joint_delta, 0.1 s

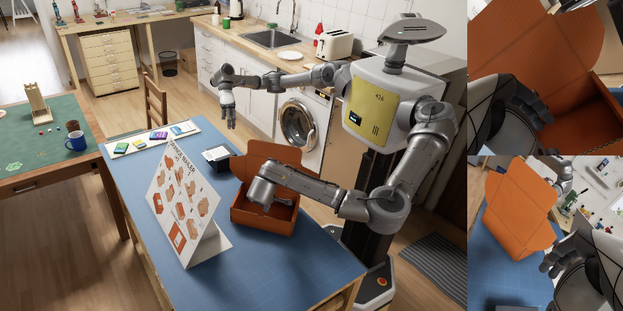R joints 8 63 9 93 -73 84 118, 497 -416 224, 8 19 -98, 39 90 21, 58, tips 12 13 134, 26 88 136, 7 88 135, -11 43 71. L joints 66 38 -62 89 118 -74 -72, 571 23 129, -9 -13 -99, 59 79 -16, 32, tips 15 -26 134, 25 -75 136, 7 -75 135, -11 -43 72. Torso joints 803. Base. Camera 1076 748 992, -37 -72 -59, -89 46 -1

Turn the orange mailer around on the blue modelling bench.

R500500500500500500500501t500500500i500500500m500500500r500500500 L537431498382510385392501t500500500i500500500m500500500r500500501 B500500500
